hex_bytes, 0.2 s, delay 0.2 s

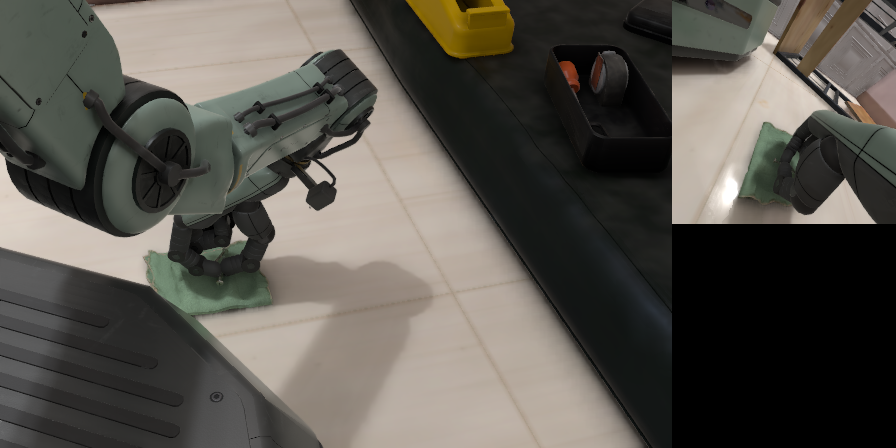R -112 672 734, 0 100 0, -100 -1 -2, 0, tips 22 47 128, 25 63 130, 9 54 75, -14 51 68. Camera 684, 2 63 78, 100 -3 0

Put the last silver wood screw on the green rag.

7FF800809800800800FF08007D480E7FB82D8158008008008007ED7FF
